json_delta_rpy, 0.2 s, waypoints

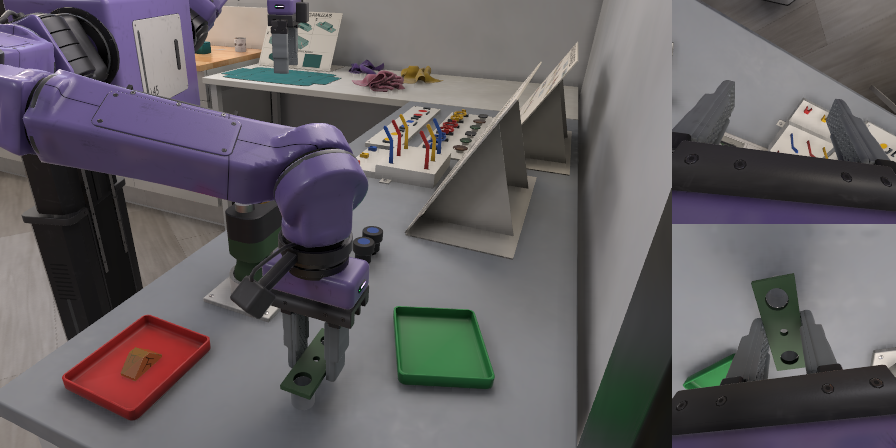R 492 -521 905, 0 0 -100, -95 31 0, 34. L 345 98 1114, 0 0 -100, 0 100 0, 94. Base. Camera 546 -909 1269, -8 89 -46, 99 10 2

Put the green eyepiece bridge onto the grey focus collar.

{"right": {"position": {"x": -0.8, "y": 1.0, "z": 67.8}, "rotation": {"roll": -0.2, "pitch": 0.3, "yaw": -0.4}, "grip": 0.29}, "left": {"position": {"x": -0.1, "y": 0.3, "z": -0.1}}, "base": {"forward": 0.8, "left": 0.1, "turn_left": 0.1}}
